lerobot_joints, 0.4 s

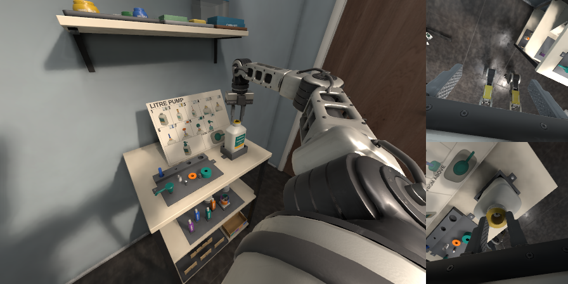R joints 120 74 -117 61 -84 96 -151, 411 -596 197, 0 0 -100, -69 -72 0, 30. L joints 128 26 -109 77 -57 97 -133, 477 139 333, 0 0 -100, 0 -100 0, 110. Torso joints 378. Base. Head -49 34. Camera 98 -67 470, 55 -63 -55, -76 -66 0
{"right_j1.pos": 120.4, "right_j2.pos": 74.0, "right_j3.pos": -117.0, "right_j4.pos": 60.8, "right_j5.pos": -84.2, "right_j6.pos": 96.2, "right_j7.pos": -151.1, "right_grip.pos": 27, "left_j1.pos": 127.8, "left_j2.pos": 26.3, "left_j3.pos": -108.7, "left_j4.pos": 77.3, "left_j5.pos": -57.5, "left_j6.pos": 97.1, "left_j7.pos": -132.6, "left_grip.pos": 100, "t1.pos": 377.5, "forward.pos": 0.0, "left.pos": 0.0, "turn_left.pos": 0.0, "pan.pos": -49.1, "tilt.pos": 33.7}

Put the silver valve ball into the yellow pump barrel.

{"right_j1.pos": 121.3, "right_j2.pos": 74.0, "right_j3.pos": -116.5, "right_j4.pos": 62.2, "right_j5.pos": -84.4, "right_j6.pos": 97.4, "right_j7.pos": -149.7, "right_grip.pos": 27, "left_j1.pos": 127.8, "left_j2.pos": 26.3, "left_j3.pos": -108.7, "left_j4.pos": 77.3, "left_j5.pos": -57.5, "left_j6.pos": 97.1, "left_j7.pos": -132.6, "left_grip.pos": 100, "t1.pos": 377.6, "forward.pos": -0.1, "left.pos": 0.0, "turn_left.pos": 0.0, "pan.pos": -49.0, "tilt.pos": 33.7}
